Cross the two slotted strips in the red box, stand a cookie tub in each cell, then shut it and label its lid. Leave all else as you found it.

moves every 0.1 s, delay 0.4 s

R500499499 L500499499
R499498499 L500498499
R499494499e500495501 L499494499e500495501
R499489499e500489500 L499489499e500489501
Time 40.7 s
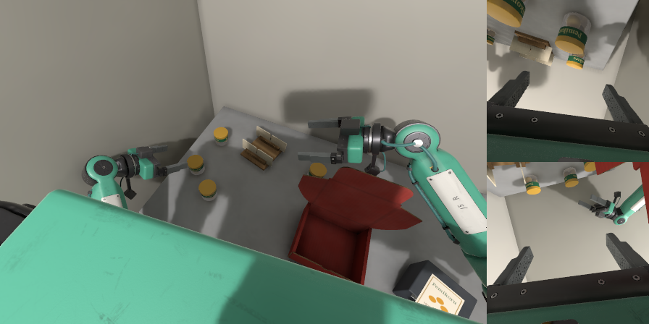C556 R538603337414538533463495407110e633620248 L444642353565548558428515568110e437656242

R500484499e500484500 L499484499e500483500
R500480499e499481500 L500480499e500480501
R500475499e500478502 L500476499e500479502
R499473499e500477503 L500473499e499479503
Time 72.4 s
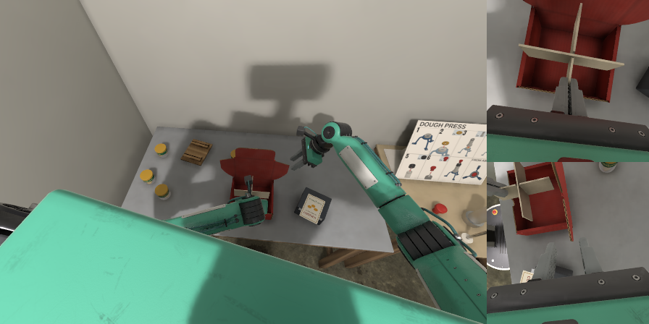C556 R548676366452587504509500600034e605626275 L508698335505586550600500491002e417649282

L503511516
L501516507
L500523501
L500528499e504501499
L500531498e505501500
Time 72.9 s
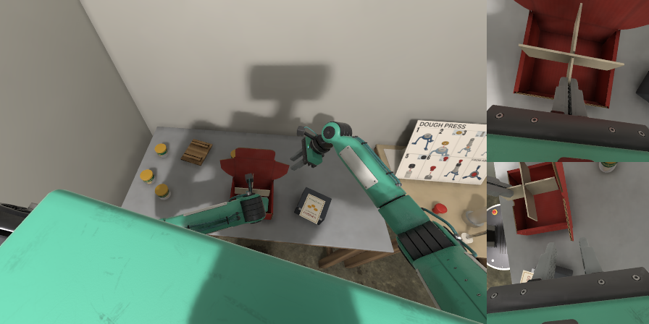C556 R548675366452588504509500600034e605626275 L509700339504586551600500492002e419649284

L499532499
L500527499
L500519499500501499516
L500509499
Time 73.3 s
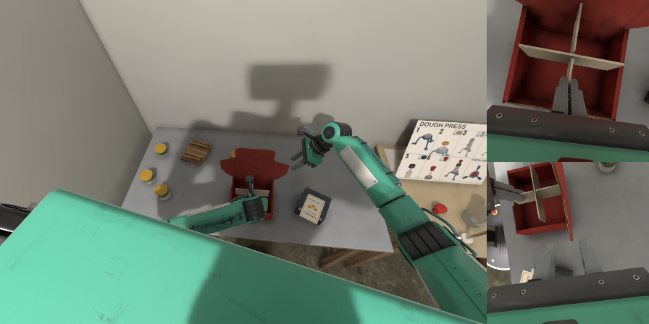C556 R548675366452587504509500600034e605626275 L510709341504586552600500492002e421650283

L499503499500500500500
L500499499
hold
hold
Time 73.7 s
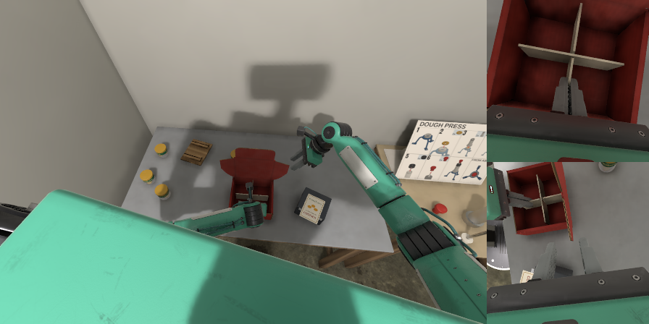C556 R548676366452587504509500600034e604626275 L510721341505586552600500492002e423651282

hold
hold
L499484498
L498468497499500499500
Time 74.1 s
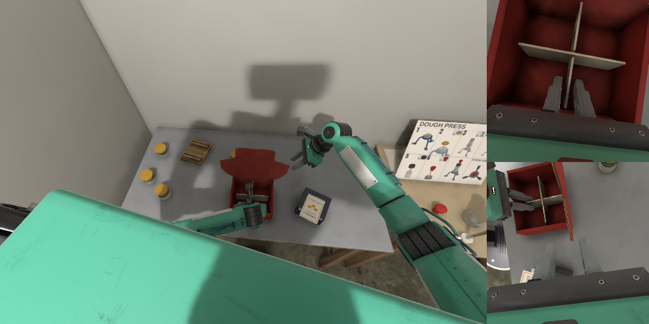C556 R548676366452587504509500600034e605626275 L510722341505586552600500492018e423651282

L490462497495502496500e476492507
L481466498490504491500e462486511
L469478502485506485500e447478513
L462490504481508481540
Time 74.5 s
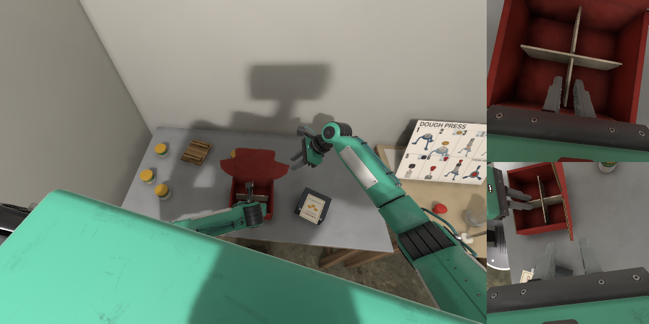C556 R548676366452587504509500600034e604626275 L509717341505586551600499492018e422651282

L457495505479508480540
L455496506480508480540
L454497508484507480530
L452499511489505481500
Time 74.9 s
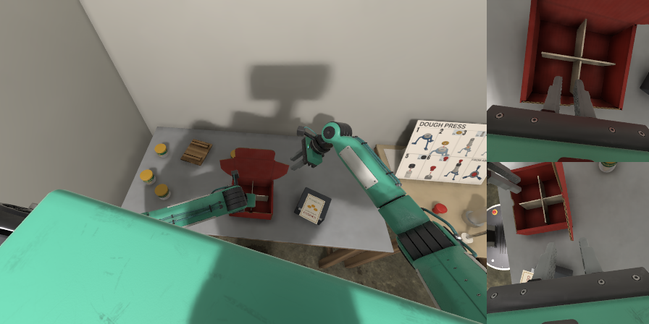C556 R548676366452587504509500600034e604626275 L500706340521591536597482486018e407645285

L450502514498503483500
L450504515507500485500
L452507515518496490500
L454508516525493495500
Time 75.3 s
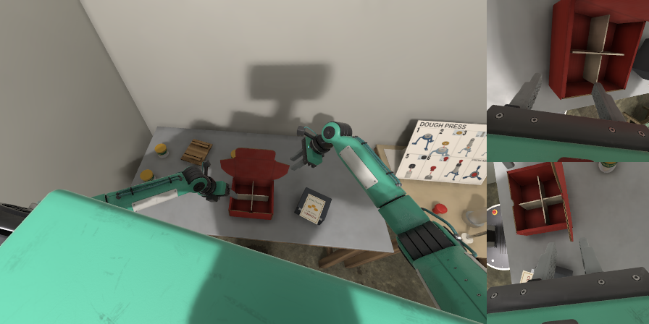C556 R548676366452588504509500600034e605626274 L482704343549587508586452485075e384630290

L457507513528491501500
L459504511529490505500
L460500507526490508500
L458497503522490512500
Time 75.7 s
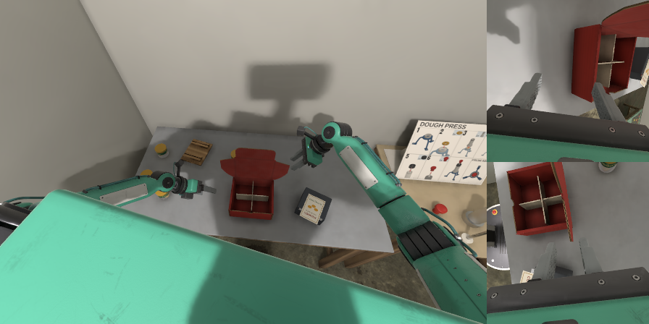C556 R548675366452588504509500600034e605626274 L461707351564574522577440478075e370619285

L451494498517490515500
L445490494511491518500
L442486490504493520500
L444483487497496520500
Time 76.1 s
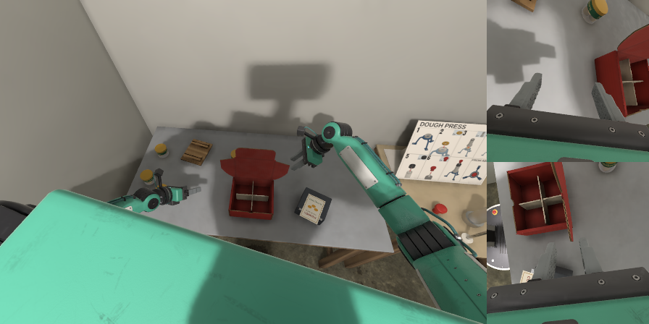C556 R548676366452588504509500600034e605626274 L443708356553563556584457468075e366620267

L450488487492498518500
L459500492490499515500
L473506496492500510500
L487504499496500505500
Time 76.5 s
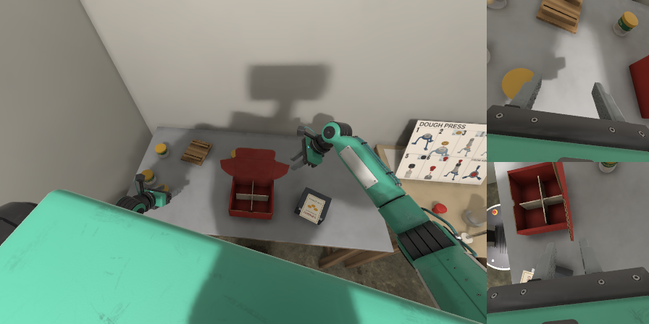C556 R548675367452587504509500600034e605626275 L421703354531566569595484473075e372627241

R501499499
L501499498
hold
hold
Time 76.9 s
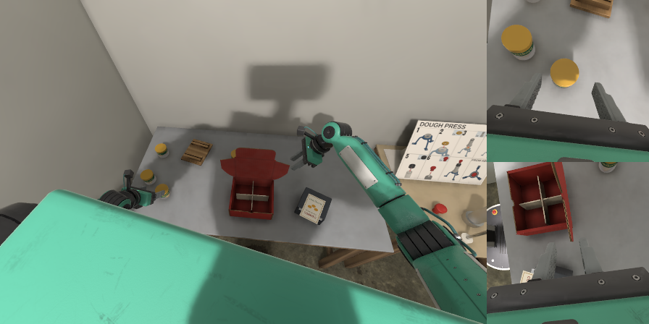C556 R548676366452588504509500600034e605626275 L406703351518578560596499474075e367621239

hold
L502499499
hold
L502498498
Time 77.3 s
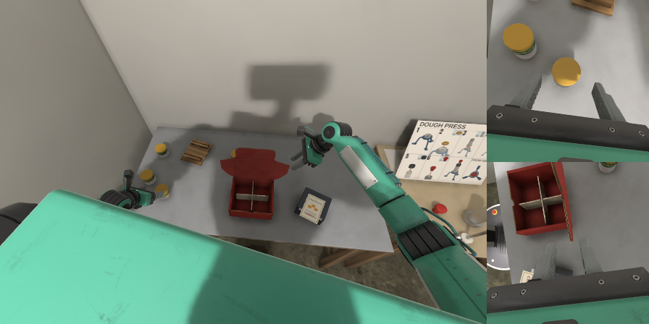C556 R548676367452588504509500600034e605626275 L406703351517578560597499474075e367621239

hold
hold
L504517513500500501500
L507534525
L507535526501500501500
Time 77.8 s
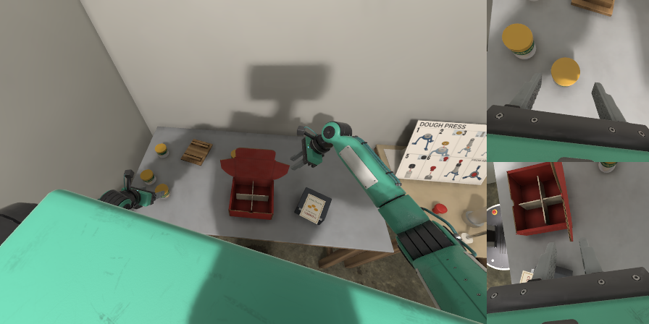C556 R548676366452588504509500600034e605626275 L406703351517578560597499474075e367621239

L505525516
L503511506
L502507497499500499496
hold
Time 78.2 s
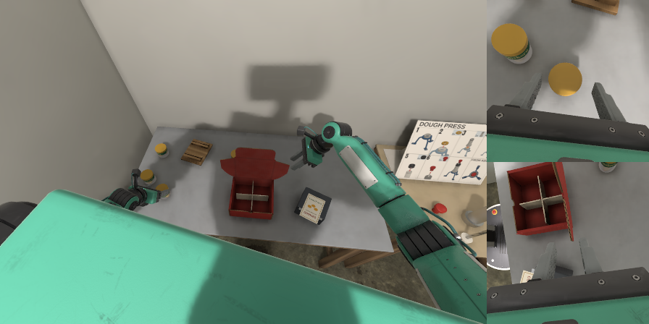C556 R548676367452588504509500600034e605626275 L408712358516578561597500474075e371626245

L501507499498500498496
hold
L503507497498500498496
hold
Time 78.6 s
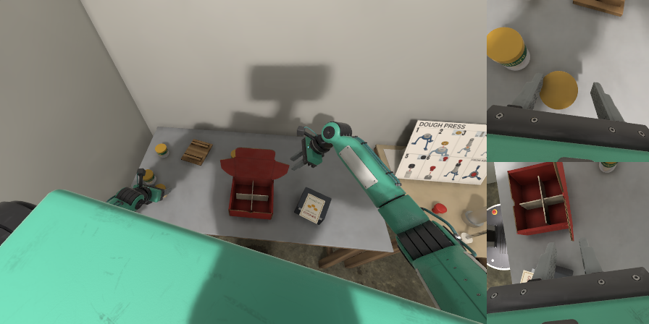C556 R548676367452588504509500600034e604626276 L408715362515577562597502474072e374631250

L503507497498500498496
hold
L503507497498500497496
hold
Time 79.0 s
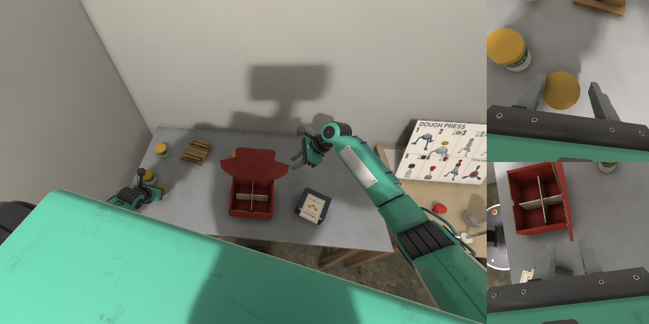C556 R548676367452587504509500600034e604626276 L407715362514577562597503474065e375631249

L503507496498500497496
hold
L502507496498501498496
hold
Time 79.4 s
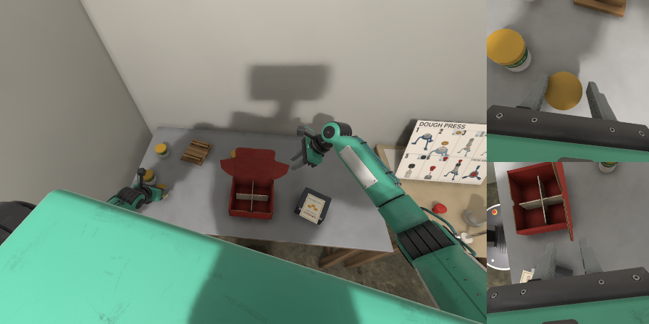C556 R548676367452587504509500600034e605626276 L407715362514577562597503475058e375631249

L502507496498500498496
hold
hold
hold
